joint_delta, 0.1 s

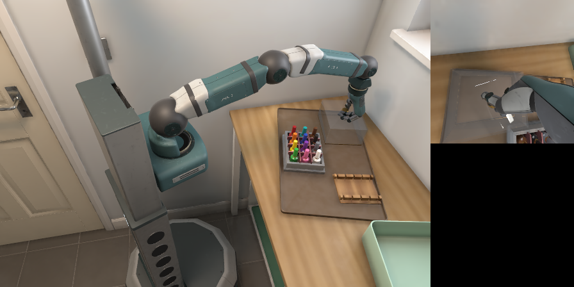R joints 13 67 41 71 65, 730 -116 102, -11 59 -80, 18 -78 -60, 0, tips 58 46 115, 21 43 118, 5 45 116. Torso joints 668. Base. Camera -179 -677 908, 36 61 -71, 85 -52 -2

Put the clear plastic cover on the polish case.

R500486504510499500t492501503i500501501m500500500 B500500500
